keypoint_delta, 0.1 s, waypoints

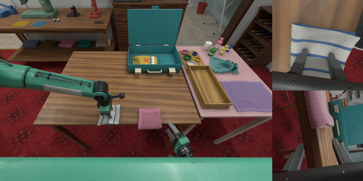R 182 633 236, -35 20 92, 0 -98 21, 60. L -152 620 323, 5 100 0, 1 0 -100, 44. Base. Head 0 52. Camera 635, 0 79 62, 100 0 0

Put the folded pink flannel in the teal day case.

R501499500500502500500502501 L506502480499499495498500504 B500500500 E497500
